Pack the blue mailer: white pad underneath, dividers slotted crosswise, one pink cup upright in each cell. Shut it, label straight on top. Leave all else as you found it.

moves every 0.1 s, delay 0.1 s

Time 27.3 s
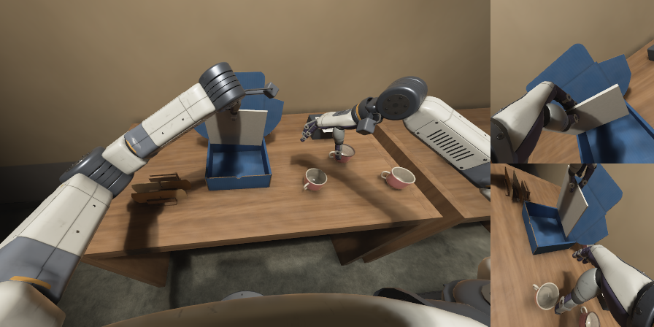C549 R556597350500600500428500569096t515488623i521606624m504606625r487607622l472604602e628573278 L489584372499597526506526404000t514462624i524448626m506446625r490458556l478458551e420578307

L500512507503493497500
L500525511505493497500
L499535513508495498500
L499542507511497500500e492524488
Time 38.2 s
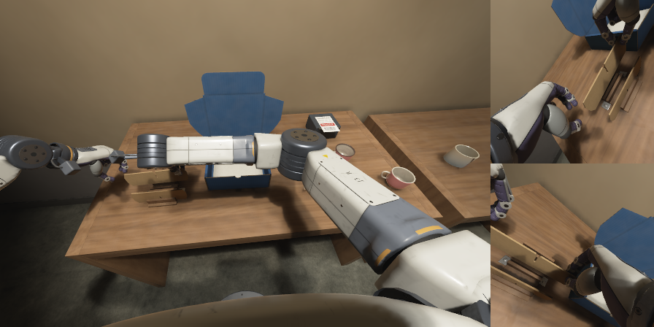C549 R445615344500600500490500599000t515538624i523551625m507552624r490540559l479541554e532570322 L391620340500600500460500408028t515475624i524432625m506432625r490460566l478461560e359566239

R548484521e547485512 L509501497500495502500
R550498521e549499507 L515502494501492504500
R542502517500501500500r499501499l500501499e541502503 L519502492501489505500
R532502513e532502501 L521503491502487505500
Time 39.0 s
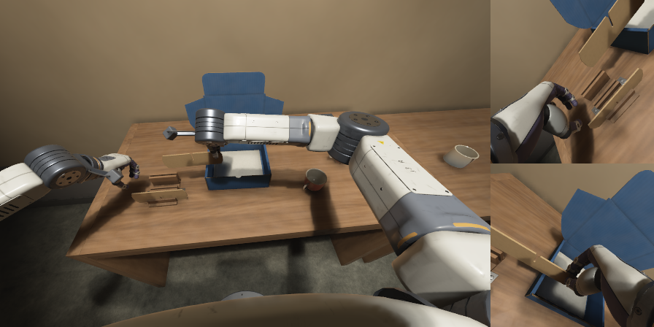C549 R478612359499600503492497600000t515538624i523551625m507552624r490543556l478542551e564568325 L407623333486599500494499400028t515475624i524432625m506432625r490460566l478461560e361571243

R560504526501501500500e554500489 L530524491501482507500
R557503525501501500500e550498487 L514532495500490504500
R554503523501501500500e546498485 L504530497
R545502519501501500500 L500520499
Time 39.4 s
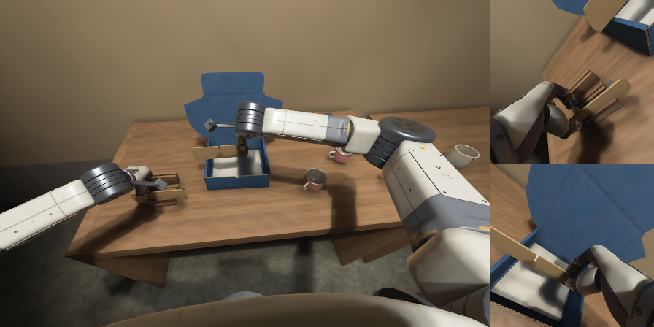C549 R501613369499600504493496600000t515538624i523551625m507552624r490543556l478542551e584567320 L415633330479598498511500401028t515475624i524432625m506432625r490460566l478461560e365582250

R532502513 L500509500
R518501508
R507501503
R501500501
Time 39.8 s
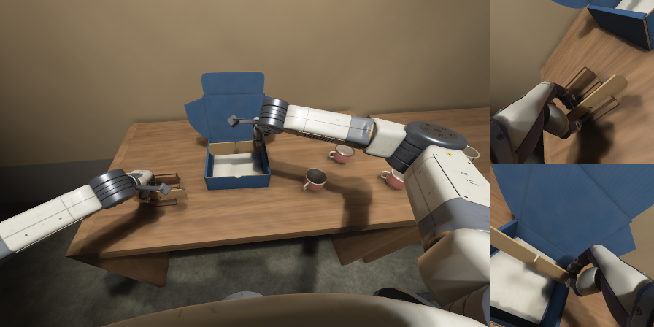C549 R510614373499600504494496600000t515538624i523551625m507552624r490543556l478542551e591568317 L415635330479598498511500401028t515475624i524432625m506432625r490460566l478461560e365583250

hold
hold
Rm499497499 Lt500496500i500504500m500504500
hold
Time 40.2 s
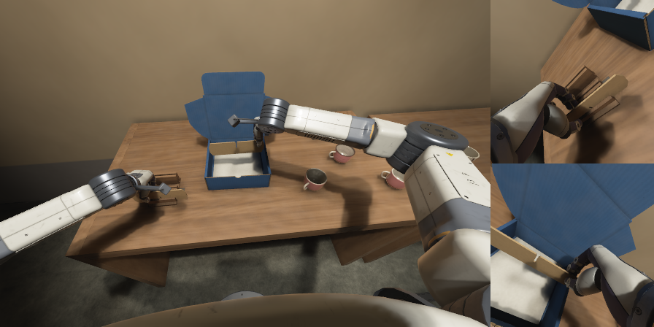C549 R510614373499600504494496600000t515538624i523551625m507552625r490543556l478542551e591568317 L415635330479598498511500401027t515474624i524433625m506432625r490460566l478461560e365583250

Li500504500m500504500
Lt500497500i500504500m500504500
Li500504500m500504500
Rt501508498 Lt500497500i500504500m500504500
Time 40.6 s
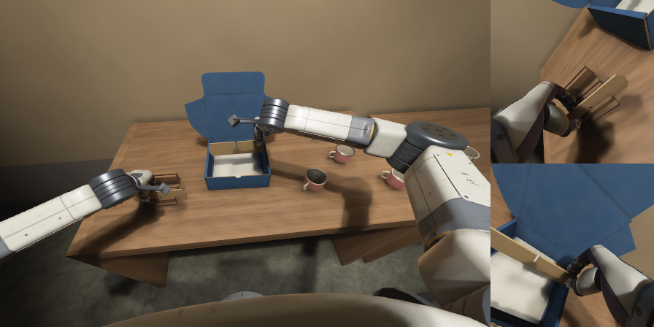C549 R510614373499600504494495600000t515538624i523551625m506552625r490543556l478542551e591568317 L415635330479598498511500401017t515470624i524438625m506438625r490460566l478461560e365583250

Rm500497499 Lt500497500i500504500m500504500
Ri499495498 Lt500497500i500504500m500504500
Lt500497500i500505500m500504500
Lt499497500i500505500m500505500
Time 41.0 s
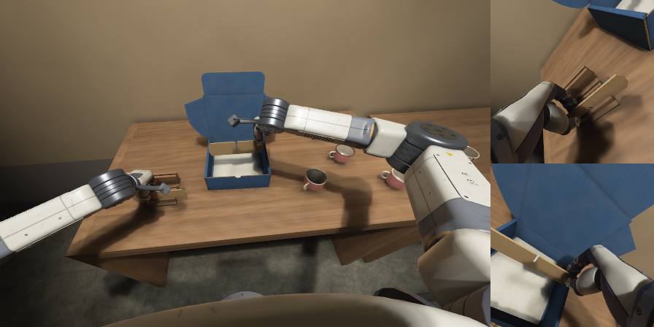C549 R510614373499600504494495600000t515538624i523551625m506552625r490543556l478542551e591568317 L415635330479598498511500401008t516466624i524444625m506443625r490460566l478461560e365583250

Lt499497500i500505500m500505500
Lt500497500i500505500m500505500
Lt500496500i500503500
Lt500499500m500500499
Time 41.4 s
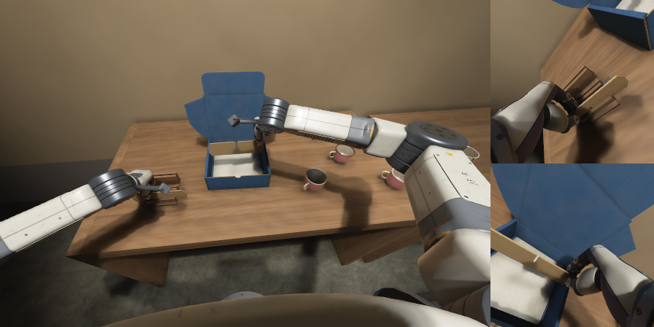C549 R510614373499600504494495600000t515538624i523551625m506552625r490543556l478542551e591568317 L415635330479598498511500401001t515464624i524448626m506448626r490460566l478461560e365583250

Lt501495498i499503498m500502498r500500499l501500499
Lt501491497i498505498m500504498r500500497l501500497
R500501500 L500499500i498505498m500504498
R501508500500501501500 L500492500t501491497m500504498r500500497l501500497
R502516501500501503500 L500481500i499506498r500500497
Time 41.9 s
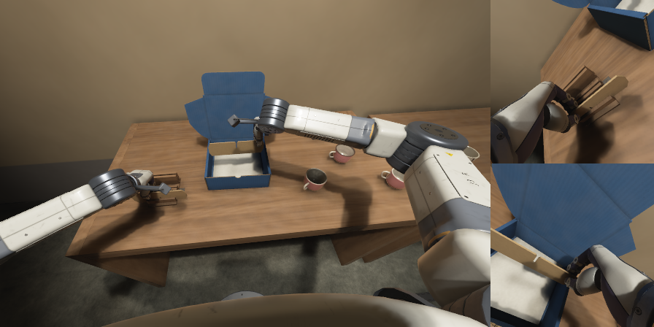C549 R510614373499600505494495600000t515538624i523551625m506552625r490543556l478542551e591568317 L415635330479598498511500401000t515463624i524448626m506448625r490460563l479461557e365582250

R502529501 L500465500r500500497l500500498
R501537500e499516496 L502452501500502500500r500500497l500500498
R500539499e497515497 L513450508500508500500
R499534500 L526457516500515500500i498505498r500499497l500499498
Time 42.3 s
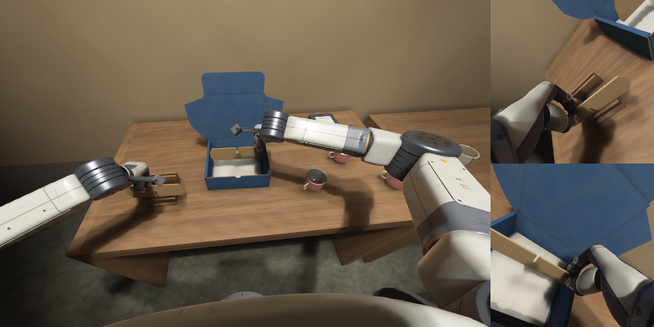C549 R510627373497600504495496600000t515538624i523551625m506552625r490543556l478542551e591574315 L415620330479598499509501400000t515463624i524449626m507448625r490460560l479461554e364578253

R500525501 L540475525500523500500
R501515501 L548491532501529500500
R500506500 L553500534501532499500r499499499l500499499e520509536
L553501533502532499500
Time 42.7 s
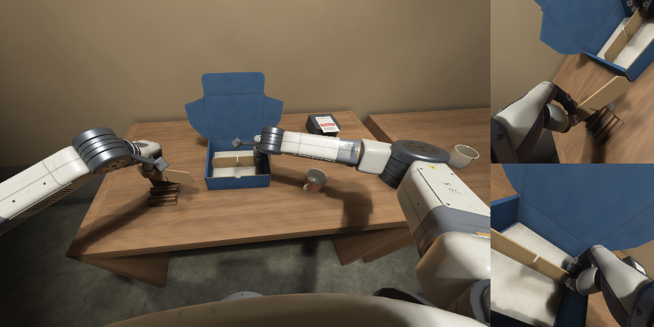C549 R510635373496600504495495600000t515538624i523551625m506552625r490543556l478542551e590578314 L432611341480598506475501403000t515463624i524449625m507448625r490459557l479460552e371581267

L553501534502532499500
L553502534501532499500r500499499l500499499
L553502535501532498500
L553502535501532498500
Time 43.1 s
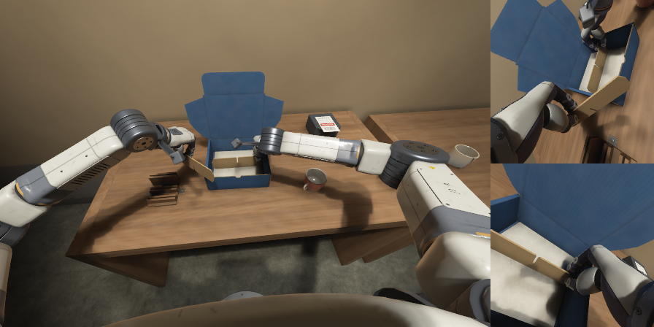C549 R510635373497600505495495600000t515538624i523551625m506552625r490543556l478542551e590578314 L454611355486598515435502424000t515463624i524449625m507448625r490458556l478458551e383582283

L553502535501532498500
L553502535501532498500
L550502534501531498500
L546502531501529498500
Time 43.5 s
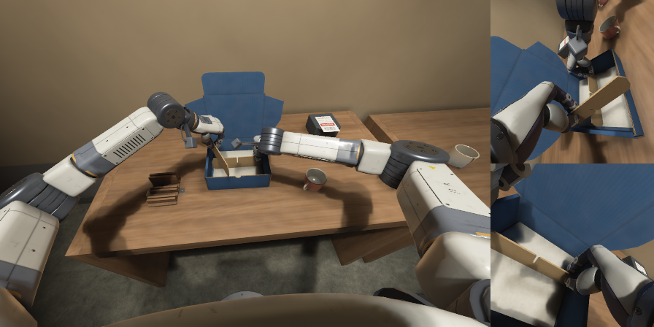C549 R510635373497600505495495600000t515538624i523551625m506552625r490543556l478542551e590578314 L475611370496598520409505460000t515463624i524449625m507448625r490458556l478458551e401582298

L535508523501522499500
L522514514501514499500
L509517507
L502516503
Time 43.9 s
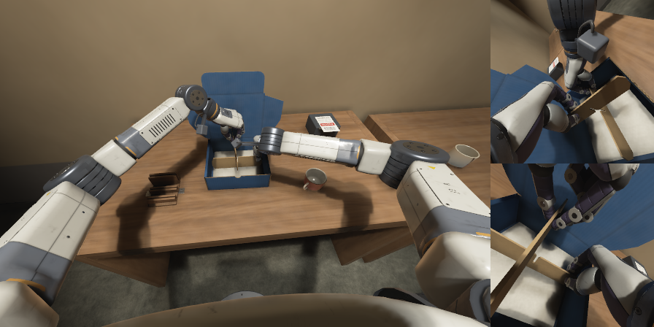C549 R510635373496600505495495600000t515538624i523551625m506552625r490543556l478542551e590578314 L488615378504598520401506487000t515463624i524449625m507448625r490458556l478458551e414582304

R500501500 L500511501501500500500
hold
hold
hold
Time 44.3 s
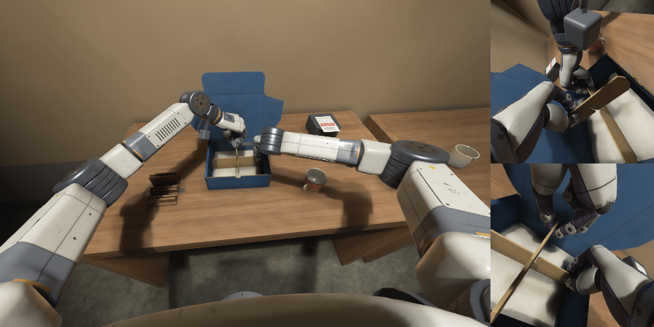C549 R510635373497600505495495600000t515538624i523551625m506552625r490543556l478542551e590578314 L489619379504598521401507487000t515463624i524449625m507448625r490458556l478458551e415583304

hold
L499500500498503499500
L500501499497506498500
L500508500
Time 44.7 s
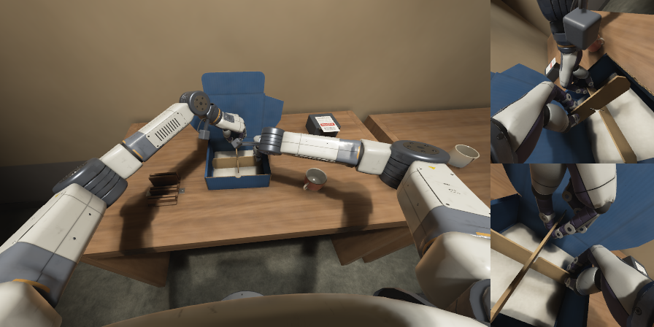C549 R510635373497600505495495600000t515538624i523551625m506552625r490543556l478542551e590578315 L489619378505598519401507489000t515463624i524449625m507448625r490458556l478458551e416583304

L500516500
L500519500499500500500
L500517500
L501515500e501503499
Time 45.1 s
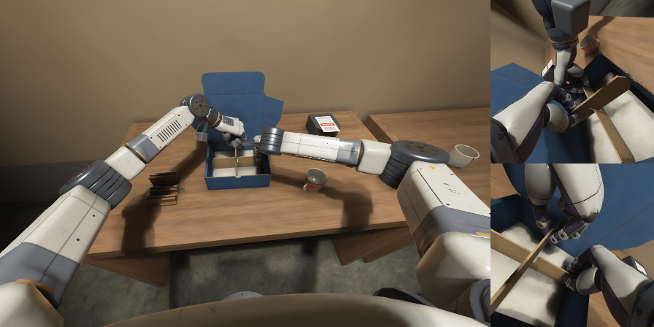C549 R510635373497600504495495600000t515538624i523551625m506552625r490543556l478542551e590578314 L489624378507598517401508492000t515463624i524449625m507448625r490458556l478458551e417586304

L501514500
L500514500
L499515500
L499513500
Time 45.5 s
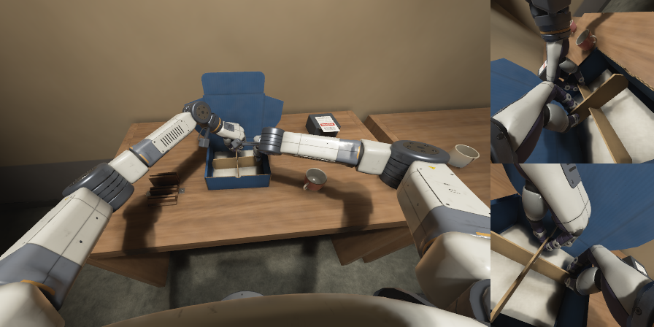C549 R510635373497600505495495600000t515538624i523551625m506552625r490543556l478542551e590578314 L489630378507598518401508492000t515462624i524449626m507448625r490458556l478458551e418588303

L499514499
L500507500
hold
hold
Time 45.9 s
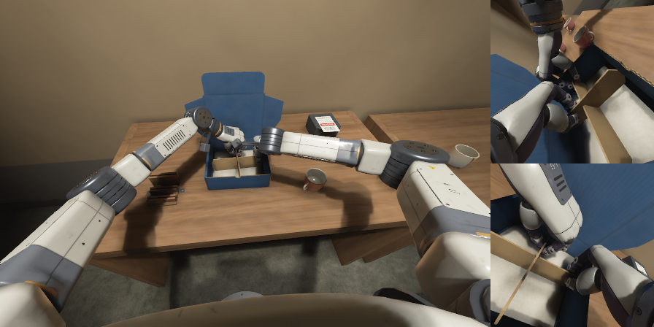C549 R510635373497600504495495600000t515538624i523551625m506553625r490543556l478542551e590578314 L489634378507598517401508492000t515462624i524448626m507448625r490458556l478458551e418589302

hold
L500501500502501500500t501486495i498508497m499506498r500499500
L500502500503501500500t502480492i497511495m499509496
L500503500504500500500t502480492
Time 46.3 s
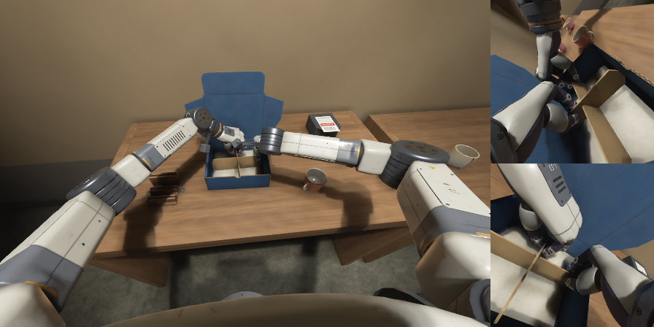C549 R510635373497600504495495600000t515538624i523551625m506552625r490543556l478542551e590578314 L489634378507598519401508493000t515462623i524448626m507449625r490457556l478458551e418590302

L500503500505500501500t502480492i497512495m499509495
L501504499505501501500
L501504499505501500500m498510495
L500504499505501500500
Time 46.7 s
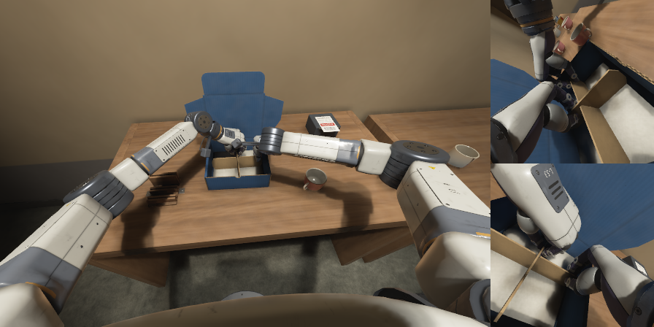C549 R510635373497600504495495600000t515538624i523551625m506552625r490543556l478542551e590578315 L489635378506596526401508494000t515461624i525449626m507449625r490457556l478458551e416591301

L500504500504501500500
hold
hold
Rt501506498i500496499 Lt502484494i497508497m499507496
Rt500502499i500499499m500499499 Lt501495498i499503499m500502499
